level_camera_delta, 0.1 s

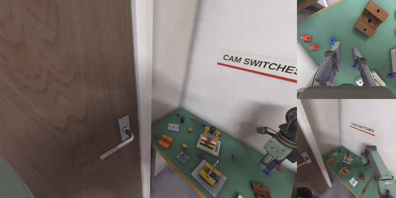R 463 485 259, -1 100 0, -96 -1 -29, 26. Base. Camera 548, 0 55 84, 100 0 0

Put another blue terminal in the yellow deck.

R532513507500505499500 B500500500
